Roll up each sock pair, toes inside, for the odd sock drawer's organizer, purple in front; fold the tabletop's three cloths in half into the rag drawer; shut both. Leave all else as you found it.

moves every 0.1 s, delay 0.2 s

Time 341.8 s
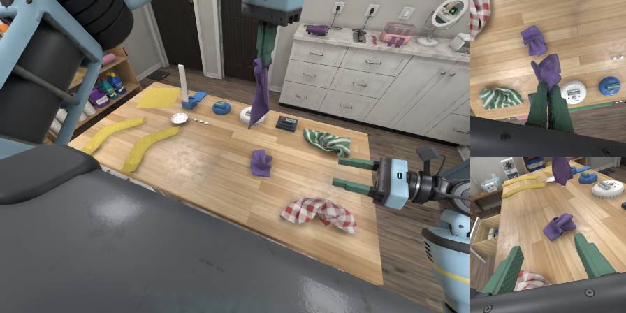C552 R568590310420534550553500585068e603610216 L518544354500600500432500573005e449509323 E522552

hold
hold
hold
hold
hold
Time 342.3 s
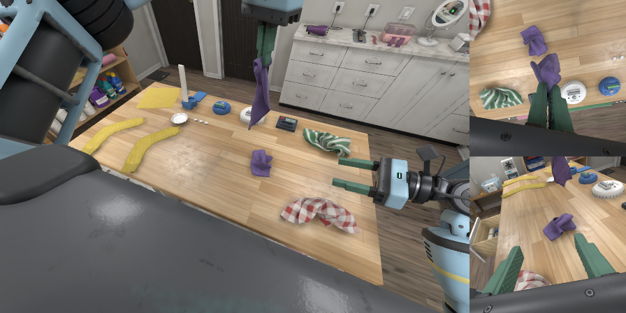C552 R568590310420534550553500585068e603610216 L518544354500600500432500573005e449509323 E522552

hold
L499500501501499500500
L497500502502498499500
L494501504503496498500
L491501506504494497500
L490501507505493496500
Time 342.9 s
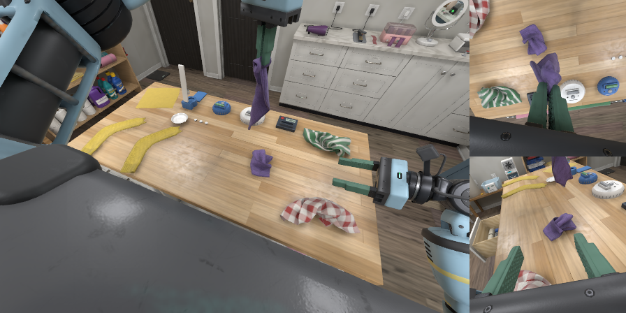C552 R568590310420534550553500585068e603610216 L517544355501600502430499572005e448509323 E522552

L489501507506492496500
L489502507506492496500
L489502507506492497500
L489501507505492497500
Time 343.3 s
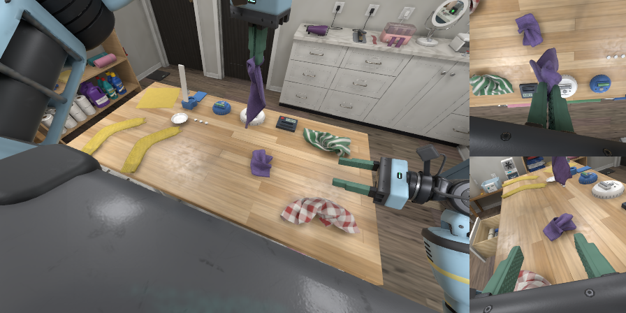C552 R568590310420534550553500585068e603610216 L512545358506599511422498563005e438510324 E522552

L490501508506492496500e482497498
L489501508506492496500
L489501507506492496500
L489501507506492496500
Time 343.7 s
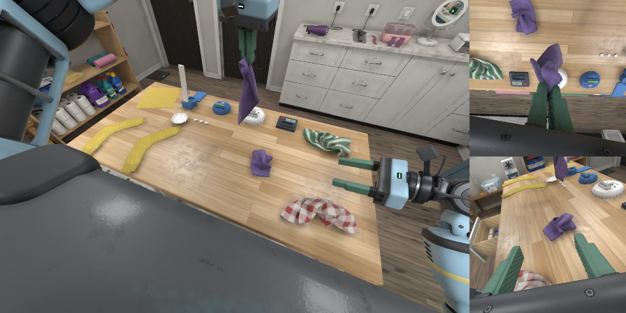C552 R568590310420534550553500585068e603610216 L508545361509598519416497554005e433509323 E522552

L489501508506492497500
L489501508505492497500
L489501507505492496500
L489501507506492496500
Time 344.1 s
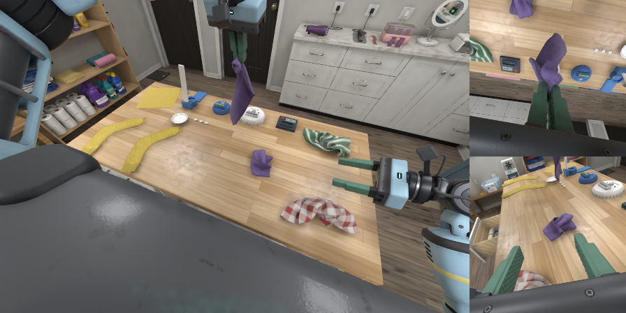C552 R568590310420534550553500585068e603610216 L503546364511595530409498542005e424510323 E522552

L490501506505493497500
L493501505504494498500
L496501503
L498500502501498499500
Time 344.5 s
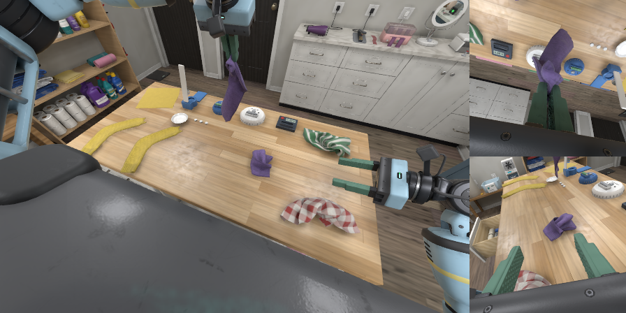C552 R568590310420534550553500585068e603610216 L498546367513591539405500531005e419511322 E522552

hold
hold
hold
hold
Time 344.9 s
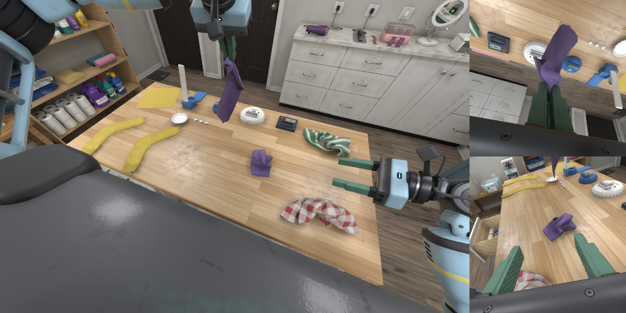C552 R568590310420534550553500585068e603610216 L498546368513591540404500529005e418511322 E522552

hold
hold
hold
hold
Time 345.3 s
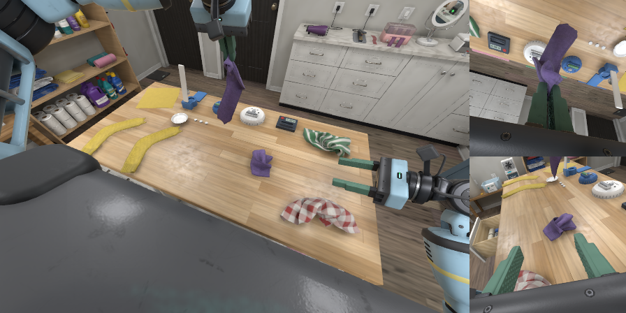C552 R568590310420534550553500585068e603610216 L498546368513591540404500529005e418511322 E522552

hold
hold
hold
hold
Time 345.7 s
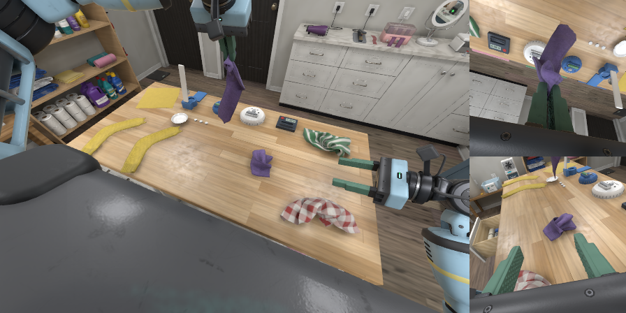C552 R568590310420534550553500585068e603610216 L498547368513591540404500529005e418511322 E522552

hold
hold
hold
hold
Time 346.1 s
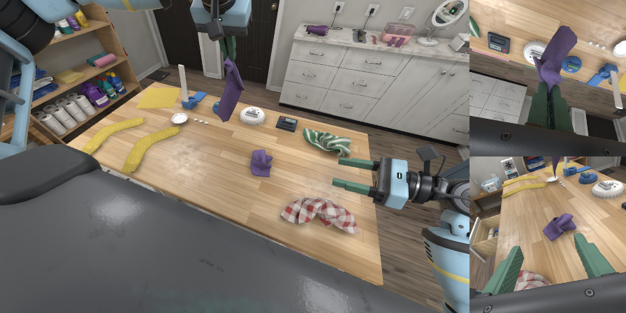C552 R568590310420534550553500585068e603610216 L498546368513591540404500529005e418511322 E522552

hold
hold
hold
hold
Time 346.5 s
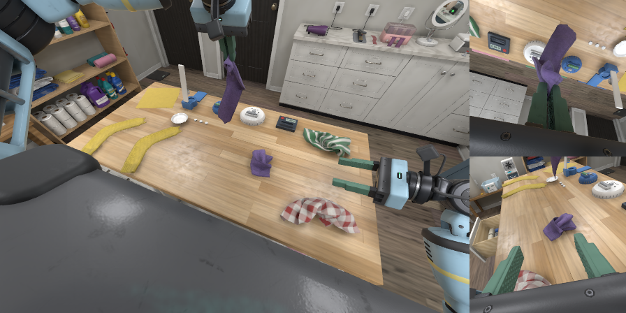C552 R568590310420534550553500585068e603610216 L498546368513591540404500529005e418511322 E522552

hold
hold
hold
hold
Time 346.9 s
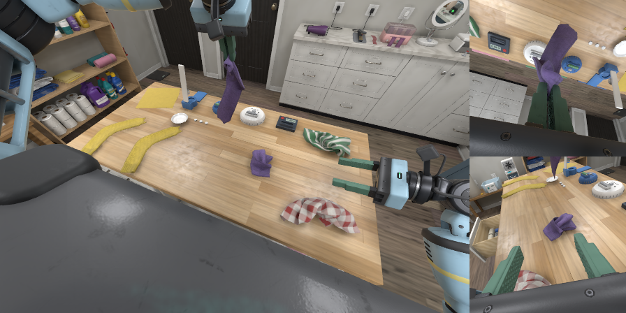C552 R568590310420534550553500585068e603610216 L498546368513591540404500529005e418511322 E522552

hold
hold
hold
hold
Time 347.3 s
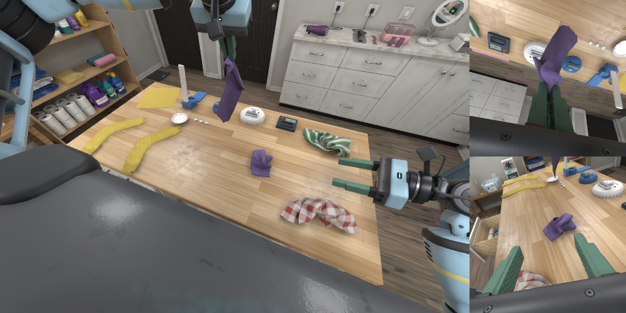C552 R568590310420534550553500585068e603610216 L498546368513591540404500529005e418511322 E522552

hold
hold
hold
hold
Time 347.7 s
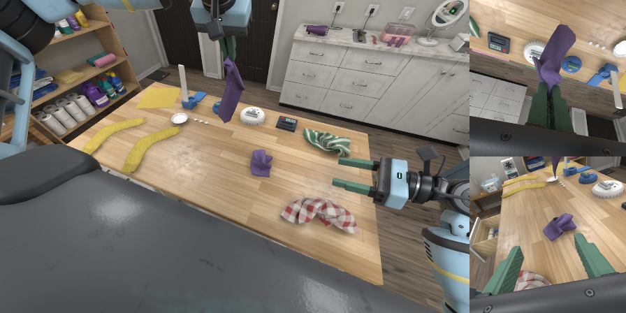C552 R568590310420534550553500585068e603610216 L498546368513591540404500529005e418511322 E522552

hold
hold
hold
hold
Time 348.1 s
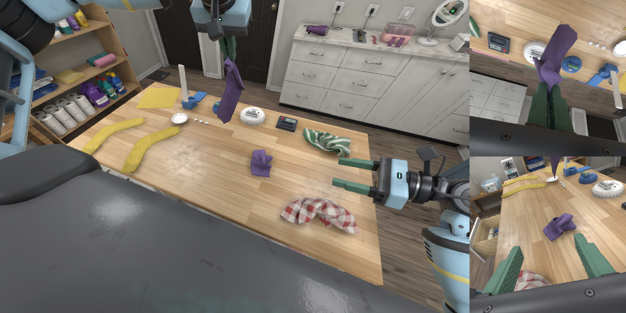C552 R568590310420534550553500585068e603610216 L498546368513591540404500529005e418511322 E522552

hold
hold
hold
hold
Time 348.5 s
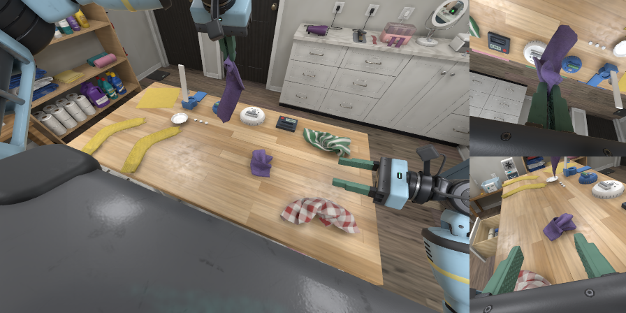C552 R568590310420534550553500585068e603610216 L498546368513591540404500529005e418511322 E522552

hold
hold
L500505501500502500500
L500510503500504500500
L501518507500506500500
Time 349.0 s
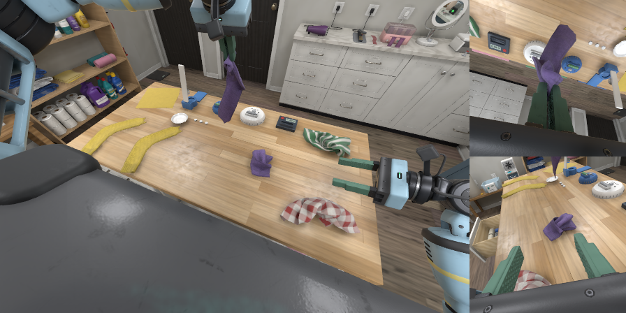C552 R568590310420534550553500585068e603610216 L498547368513591540404500529005e418512322 E522552

L502524510500508500500e497510503
L502529511501510500500
L502530510501511500500
L501530508500510500500
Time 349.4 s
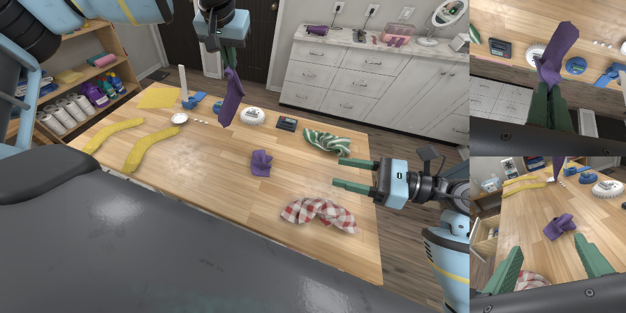C552 R568590310420534550553500585068e603610216 L498555371517591539408500539005e417517323 E522552

L500527505499509500500
L498525498499508501500
L496522491498507501500
L494520487498506502500
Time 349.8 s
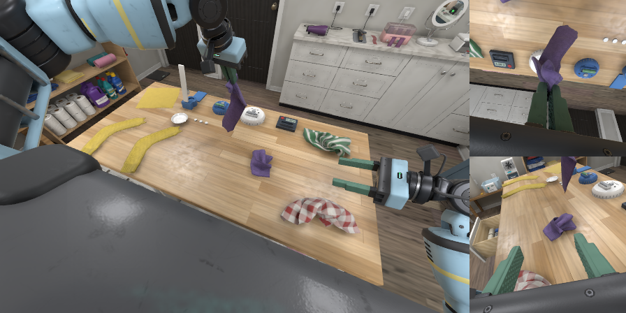C552 R568590310420534550553500585068e603610216 L499567374522591536414500551005e415522324 E522552

L493519486498506502500e489504497
L492519485497508502500
L491517484497510503500
L490518484496511503500
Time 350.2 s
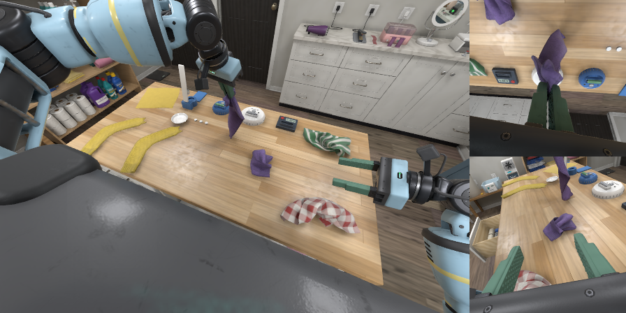C552 R568590310420534550553500585068e603610216 L496577368523592531420500560005e410526324 E522552

L490518484496513504500
L490518484496514504500
L490517484497514504500
L490516485497515504500
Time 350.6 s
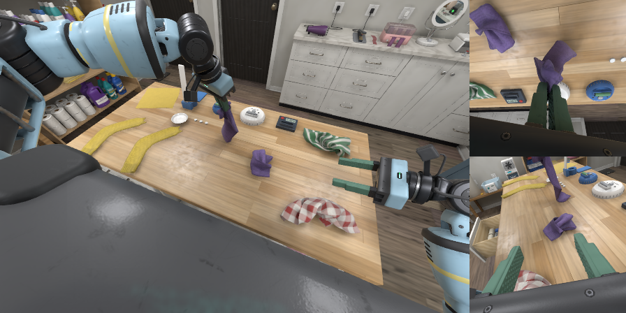C552 R568590310420534550553500585068e603610216 L492585361523595521433500574005e406530323 E522552

L490516485497516504500
L490515486498516503500
L491515487499517503500
L491514489499517504500e496502498
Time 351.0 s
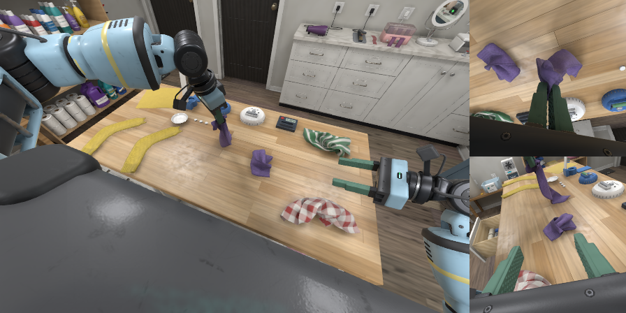C552 R568590310420534550553500585068e603610216 L488591355522597513448500586005e403533322 E522552

L491514489499517504500
L492513489499518504500
L491514488499518504500
L491513489499517503500
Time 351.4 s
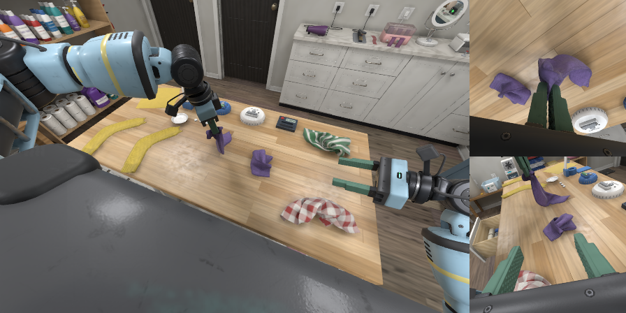C552 R568591310420534550553500585068e603610216 L483598350519598506475499597005e400535321 E522552

L492512490499515503500
L494509492499511503500
L496506495500507502500
L498503498500504501500
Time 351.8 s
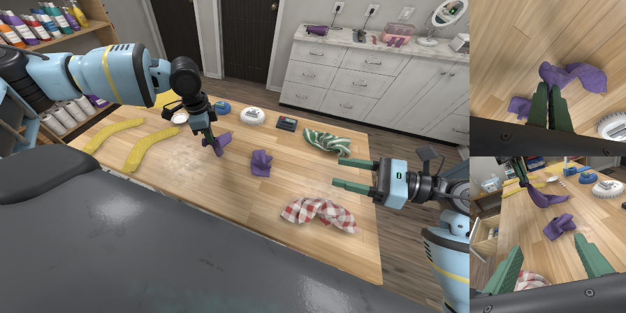C552 R568591310420534550553500585068e603610216 L480603345515599500499500600005e399537320 E522552

hold
hold
L499502499501502500500
L496505498502505500500
